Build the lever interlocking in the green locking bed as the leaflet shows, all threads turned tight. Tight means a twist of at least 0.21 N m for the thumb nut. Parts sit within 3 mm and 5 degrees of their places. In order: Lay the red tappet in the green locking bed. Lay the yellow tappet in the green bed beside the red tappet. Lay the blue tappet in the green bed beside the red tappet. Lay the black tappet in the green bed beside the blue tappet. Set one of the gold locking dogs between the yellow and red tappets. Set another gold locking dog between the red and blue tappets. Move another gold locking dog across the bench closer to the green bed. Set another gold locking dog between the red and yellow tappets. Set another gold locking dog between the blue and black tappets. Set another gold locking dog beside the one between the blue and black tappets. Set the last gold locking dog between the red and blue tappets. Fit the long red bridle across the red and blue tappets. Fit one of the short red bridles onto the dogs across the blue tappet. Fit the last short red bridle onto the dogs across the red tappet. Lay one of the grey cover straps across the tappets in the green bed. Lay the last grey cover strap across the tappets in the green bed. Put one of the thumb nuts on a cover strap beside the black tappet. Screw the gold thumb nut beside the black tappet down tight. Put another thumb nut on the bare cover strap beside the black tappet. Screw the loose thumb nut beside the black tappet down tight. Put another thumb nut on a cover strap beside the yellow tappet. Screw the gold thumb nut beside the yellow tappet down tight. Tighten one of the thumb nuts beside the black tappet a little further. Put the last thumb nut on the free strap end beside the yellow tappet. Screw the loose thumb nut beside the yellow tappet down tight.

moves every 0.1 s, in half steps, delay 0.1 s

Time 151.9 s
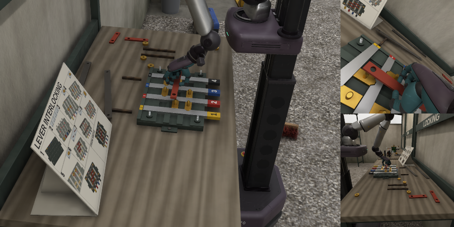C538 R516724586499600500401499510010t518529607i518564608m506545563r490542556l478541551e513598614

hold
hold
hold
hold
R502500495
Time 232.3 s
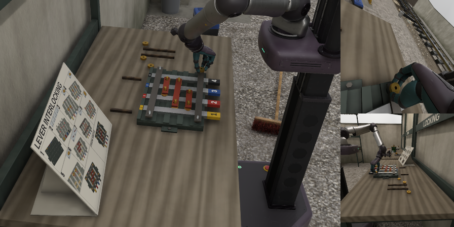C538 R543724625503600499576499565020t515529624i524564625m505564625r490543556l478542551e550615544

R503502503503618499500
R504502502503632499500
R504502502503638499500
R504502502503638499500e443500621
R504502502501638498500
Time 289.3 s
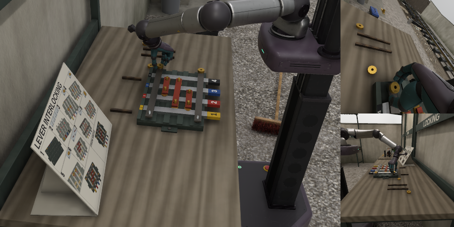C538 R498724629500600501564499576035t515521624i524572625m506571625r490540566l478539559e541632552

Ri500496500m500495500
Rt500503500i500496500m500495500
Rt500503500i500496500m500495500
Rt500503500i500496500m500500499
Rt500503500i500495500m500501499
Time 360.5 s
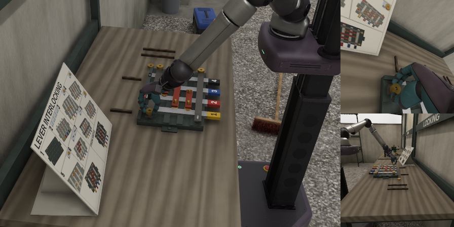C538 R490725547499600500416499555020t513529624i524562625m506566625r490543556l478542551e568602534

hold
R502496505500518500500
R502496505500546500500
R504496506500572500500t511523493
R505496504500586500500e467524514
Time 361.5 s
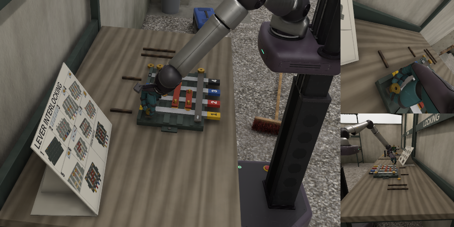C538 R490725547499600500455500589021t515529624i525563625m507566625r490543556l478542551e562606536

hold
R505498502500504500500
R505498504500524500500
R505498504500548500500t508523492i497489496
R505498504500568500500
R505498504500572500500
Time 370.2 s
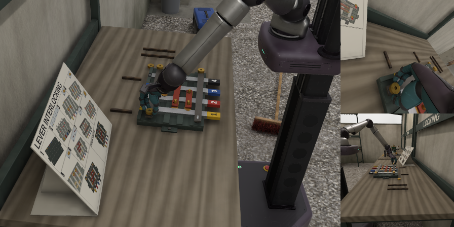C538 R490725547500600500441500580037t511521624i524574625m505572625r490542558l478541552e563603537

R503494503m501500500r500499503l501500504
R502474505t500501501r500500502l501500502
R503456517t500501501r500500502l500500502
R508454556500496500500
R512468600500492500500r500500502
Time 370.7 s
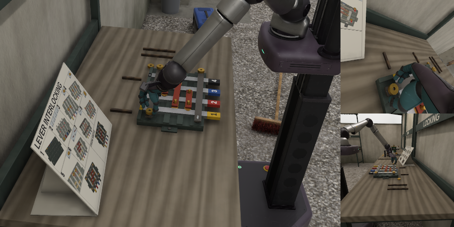C538 R490722547500600500441500581041t515519624i524575625m506574625r490541562l479540557e564601538

R515484636500490500500r500500502l500500501
R517494652500488500500e487474534
R519498658500488500500l501500501e481484533
R519498658500488500500r500499501e476494529
R519498658500488500500l501499501e474506523
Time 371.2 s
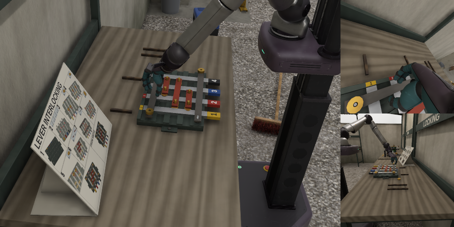C538 R493718573500600500435500576040t515519625i524575625m506574625r490541565l478540559e562594544

R519498658500486500500e469518519
R520498660502486501500e462530520
R518498659502488501500e455540522
R519498658502488501500e450544528
R519502649500488500500e445552534
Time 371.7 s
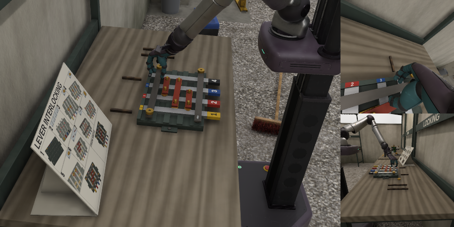C538 R496718609500600500428500569040t515519625i524575625m506574625r490540566l479539560e553599550

R516510621500490500500e449558530
R512520586
R507532547
R504538521
R503530508
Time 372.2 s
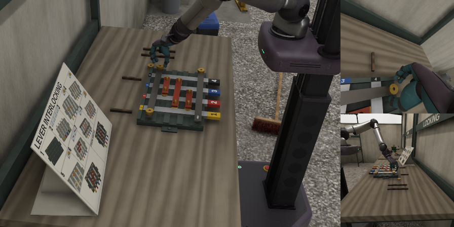C538 R499722629500600500424500565040t515519625i524575625m506574625r490540566l479539560e545610554

hold
hold
hold
hold
R499500502t500505500i499496501m500496501
hold
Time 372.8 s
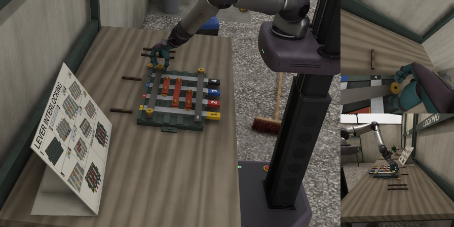C538 R499725629500600500424500565040t515519625i524575625m506574625r490540566l479539560e545613554

R499500502t500505500i500495500m500495500
Rt500505500i500493500m500494500
R502498501t500505500i500494500m500494500
Rt500505500i500494500m500495500
Rt500500499i500493500m500499500
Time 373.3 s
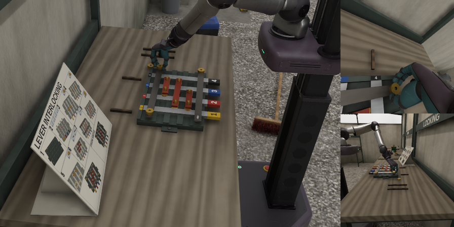C538 R498725629500600500424500565025t515527625i524566626m506567626r490540566l479539560e544612554

R502498501499504502500t501505499i500497499m500497499
R502500501499534502500t501514496i499494498m499492497r500501498l500501498
R504500502497570501500t502518495i498493497m499490496r500500497l501500497
R501500503500596500500r500500497l501500497
R501498503500608500500i499492498r500500497l501500497
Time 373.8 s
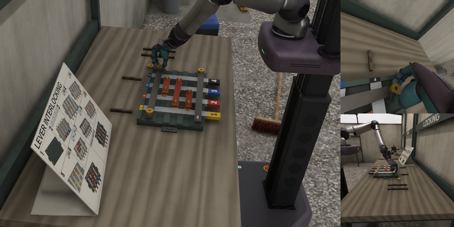C538 R498725629499600499441500581021t514528624i524563625m506566626r490540564l479539558e544604561

R503496503501610498500t503518495r500500497
R504496500498606499500t504521494i499492497m500489496r500500497l500500498e479486576
R504498500496576498500t507523493i498491497m500489496r500500497l500500498
R504498500498544499500t508523492i497490496m500488495l500500498
Rt509523493m500487495r500501497l500501498
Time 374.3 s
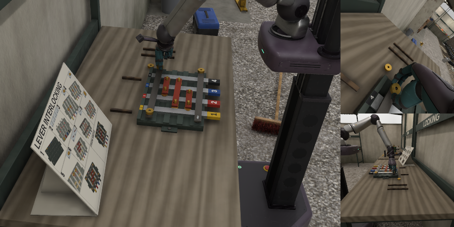C538 R498725629499600500505500600020t510529624i525562625m506566626r490540559l479539554e541600575

Rt510523493l500501498
hold
hold
R502498501498524499500t510523492i498487496r499501499l500501499
R502498501498548499500
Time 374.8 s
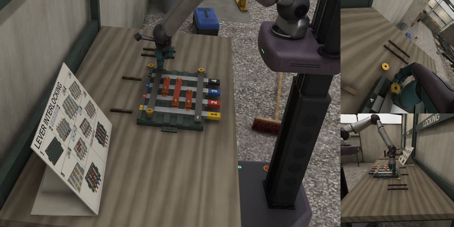C538 R498725629499600500510500599020t512529624i524564625m507565625r490541557l479540552e541600575

R502498501498568499500
R499498502500570500500t511523492i497487496r500502499l500501500
R500498500500552500500
R500498500500530500500
R502498501t515523492
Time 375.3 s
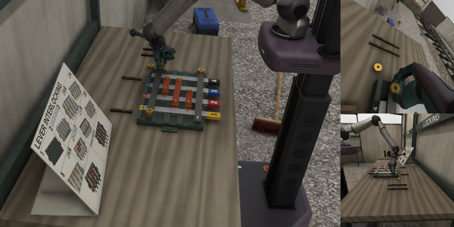C538 R498725629500600500548500588019t509530624i525563625m507565625r490543556l478542551e538604579

hold
hold
R501498503500530500500t517523492
R501498503500560500500
R499498502497584501500
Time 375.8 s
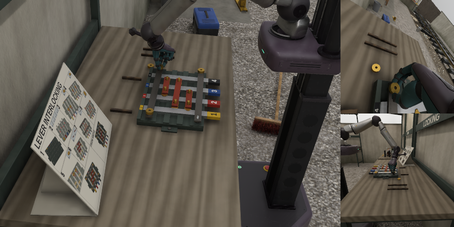C538 R499725629500600500556500583019t510529624i525563625m507565625r490543556l478542551e536606581

R499498502497586501500i496487496
R499498502497564501500i496485495
R501498503498538499500
hold
R503498499500506500500
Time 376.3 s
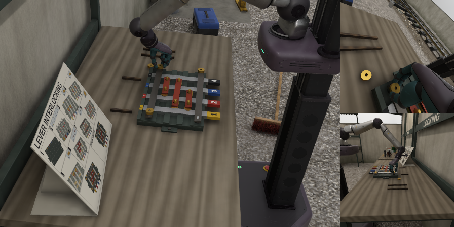C538 R498725629500600500586500551020t516529624i525564626m506565626r490543556l478542551e534611588

hold
hold
R503498499500526500500
R503498499500550500500
R503500499500570500500
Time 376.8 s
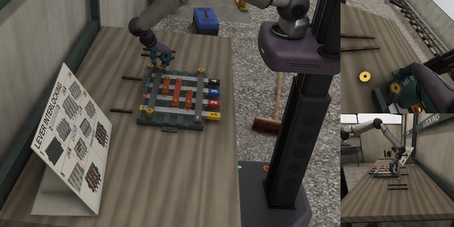C538 R498725629500600500591500541021t517529624i525565626m507564625r490543556l478542551e533613589

R501498503500572500500e492524556
R501500503498554499500t509524492
R501498498497530501500t500521493i497487495
hold
hold
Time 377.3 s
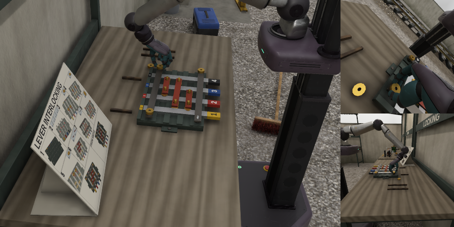C538 R498725630500600500600500508019t520530624i524562625m507565625r490543556l478542551e532616597

Rt501521493i498489496
hold
Rt501511497i499494498m499493498
Rt501500500i499500500m500499500
Rt500498500i500502500m500502500
Rt500496500i500504500m500504500
Rt498491500i500510500m500509500r500499502l500499501
Rt497491500i499511500m500508500r500496503l501498505
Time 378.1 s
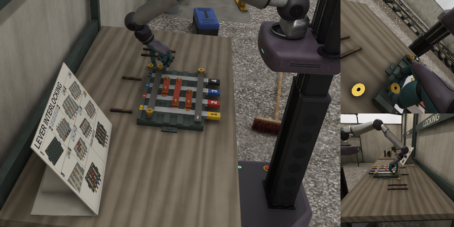C538 R498725629500600500600500508027t520526625i524567626m507569626r490543556l478542551e532616597

Rt496495500m500504500r500499505l500499503
Ri500502500r500499504l501499505
Rt498500500m500499499r500501505l501499504
hold
R504488502t499500500i500499500r500500502l500499502
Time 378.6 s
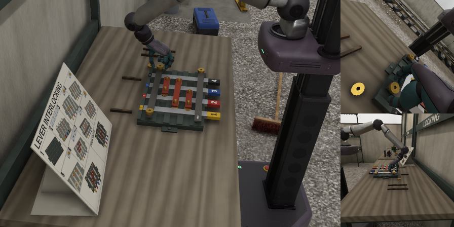C538 R498725629500600500600500508041t516519625i524575626m507574625r490541563l479540558e532616597

R503468503500498500500r500500502
R492458523500482500500l500500501
R474462552500452500500r500500502
R457478581500426500500r500499501
R447496599502410501500
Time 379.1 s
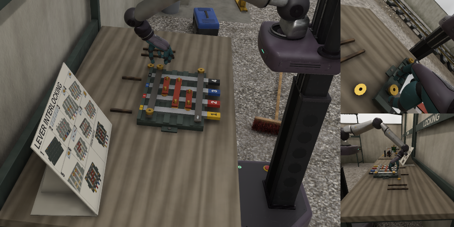C538 R497720632500600499599501517040t515519625i524574626m507574625r490541566l478539559e533613597

R453516589502418501500
R470534561502444501500
R485538533500470500500
R494528513
hold
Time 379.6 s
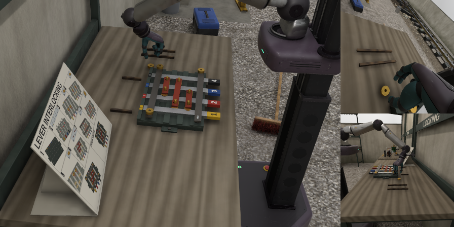C538 R488724648500600499579501562040t515519625i524574626m507574625r490540566l478539559e531618598

R502502501502498501500
hold
hold
R502514501
R502530501
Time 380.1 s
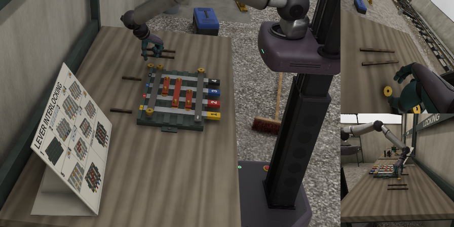C538 R488724648500600500578500563040t515519625i524574626m507574625r490540566l478539559e531618598

R502546501
R502552501
R503546499
R503538499
R503522499
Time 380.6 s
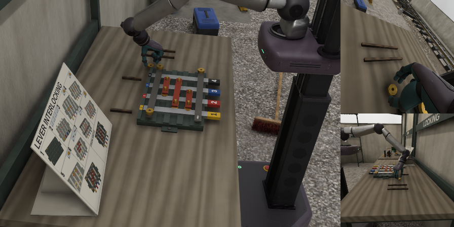C538 R488734648500600500578500563040t515519625i524574626m507574625r490540566l478539559e530626599

hold
hold
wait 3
Rt500505500i500494500m500495500
hold
Rt500505500i500494500m500495500
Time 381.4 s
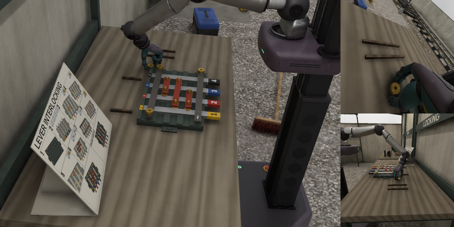C538 R488736648500600500578500563035t515521625i524571626m507571625r490540566l478539559e530627599

Rt500505500i500494500m500495500
Rt500505500i500494500m500496500
Rt500505500i500494500m500495500
Rt500500499i500499499m500495500
Rt500505499i500496499m500499500
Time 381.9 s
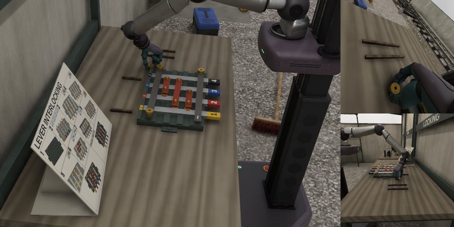C538 R488736648500600500578500563024t515526625i524564626m507565625r490540566l478539559e530627599

Rt501515496i499493498m499496498r500501498l500500498
Rt502523493i498489497m499493496r500500497l501500497
R502486501t502518495i498491497m499493497r500500497
R502460501500498500500m500493497r500500497l501501497
R505430494500484500500t502516496r500500497
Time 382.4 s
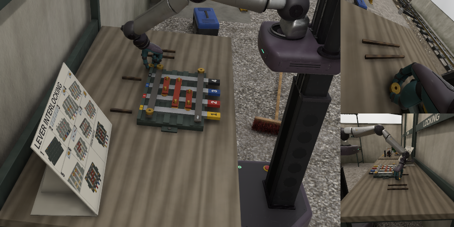C538 R488735648500600500578500563021t515528624i524563626m506565625r490540563l479539557e530626599

R512406479500458500500r500500497l500500498
R518410464502428501500r500500497l500500498e537372431
R524430452502404501500t502519494i499490497m500492497l500500498
R530458443500388500500t502521494i498489497m500491497r500501497l500501498
R529480441501382498500t503523492i498488496m499490496l500501498
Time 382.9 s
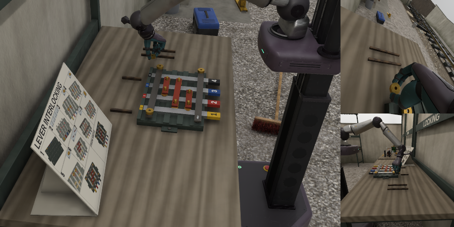C538 R490719642499600500546500589021t515528624i524563625m506565625r490540559l479540553e537602586

R530492439501380498500m499490496
R530498439502380501500r499501499l500501499
R530498439500380500500t502522493
R531500437500380500500
R531500437498380499500r500502499
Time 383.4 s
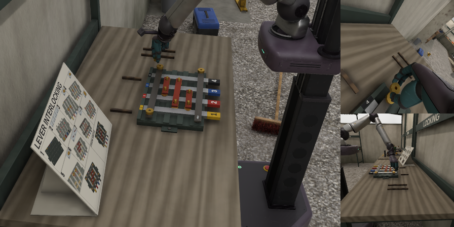C538 R496718630500600501462499592020t515528624i524563626m506565625r490542556l478542551e546595566

R531500437498380499500e530602356
R531496437500380500500e522608387
R528496438499380502500e507600431
R527496440499378502500e491576472
R526498442499378502500e478560501
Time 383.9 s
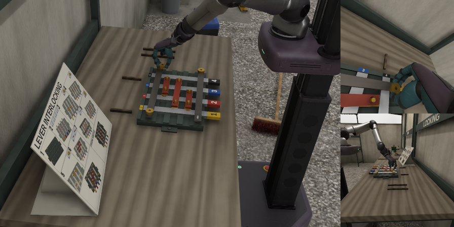C538 R502718617501600501405500531020t515528624i524563625m506565625r490543556l478542551e550613545

R526498442499378502500e471548520
R528500442497380501500e469542530
R528500442497380501500e471538531
R526500442497380501500e476538524
R526500442498380499500e483538514
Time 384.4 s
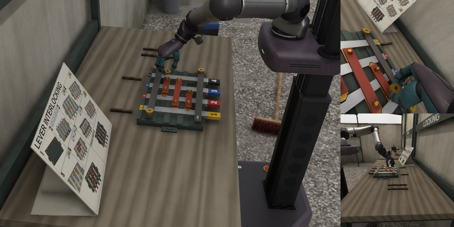C538 R508718604500600502415501448020t515528624i524563625m506565625r490543556l478542551e546622548

R526500442498378499500e489540504
R528500442498378499500e497538497
R527500444498378499500e500526496
R526500442498380499500e504498495
R524498443498380499500e507478494
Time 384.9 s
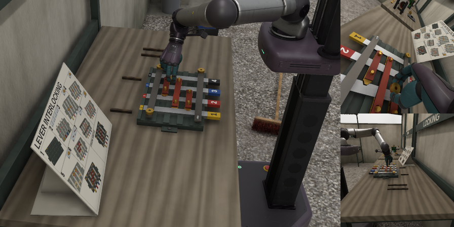C538 R513718593499600501477501403020t515528624i524563625m506565625r490543556l478542551e545628547

R524500441498380499500e516474483
R526498442498378499500e521476477
R526498442500378500500e533490460
R526498442500380500500
R526498442500380500500
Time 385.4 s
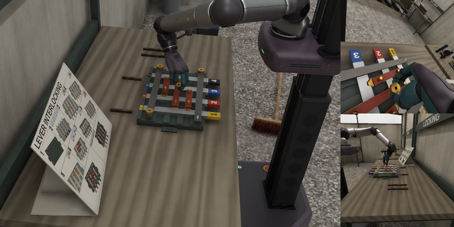C538 R519718579499600500566501425020t515528624i524563625m506565625r490543556l478542551e551624540

R528500442501380498500
R528500442501380498500
R528500442501380498500e589518424
R529498441500380500500e603516423
R529498441500380500500
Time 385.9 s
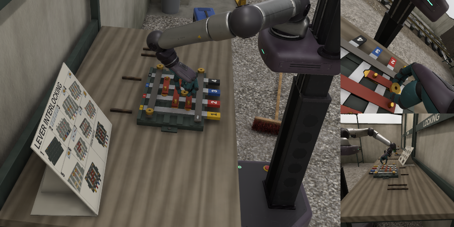C538 R524718567500600500600500501020t515528624i524563625m506565625r490543556l478542551e568627525

R529498441500380500500
R528498442502380501500e636516436
R529498441502380501500e644518444
R529498441502380501500
R531498441503380499500
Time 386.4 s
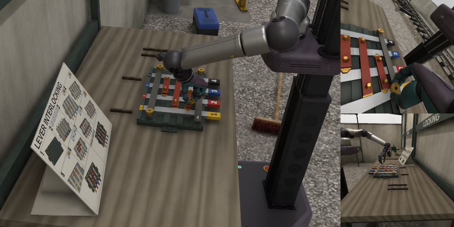C538 R530718554499600500564501577020t515528624i524563625m506565625r490543556l478542551e595629512

R530498443502380501500
R527506449500392500500
R521518459500416500500
R513522475500446500500
R506516487500472500500
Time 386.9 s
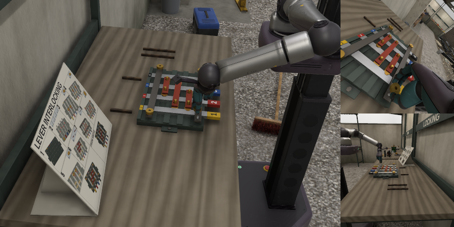C538 R535720544500600500493500600020t515528624i524563625m506565625r490543556l478542551e618627510

hold
R502502501
Ri498487496m500489495
hold
hold
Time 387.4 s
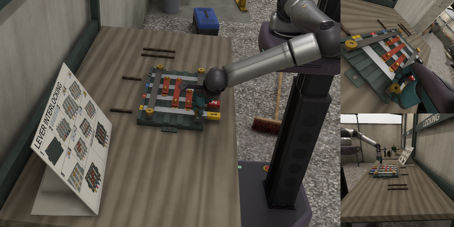C538 R535721543500600500485500599020t515528624i524563625m506564625r490543556l478542551e620627510

hold
hold
R499500502
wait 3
R501502503503500497500
R501506503507500494500
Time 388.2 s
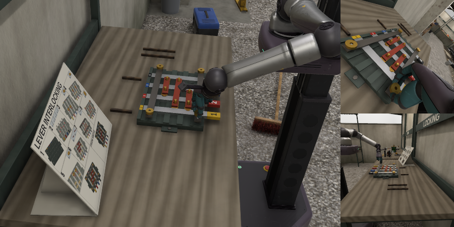C538 R535722543500600500485500599020t515528624i524563626m506564625r490543556l478542551e619628510

R501510503
R501510503
R501510503
R501508503500506500500
R501506503502544501500
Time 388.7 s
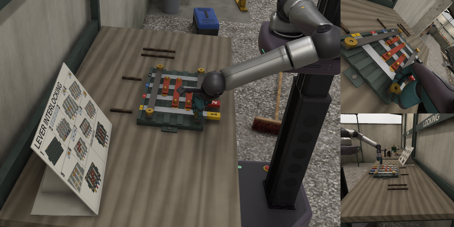C538 R535724543502600503485497599020t515528624i524563626m506564625r490543556l478542551e618630509

R501502503501586503500
R501502503503618503500
R501502503503632503500e382516515
R501502503501636503500
R501502503501638503500t505522493
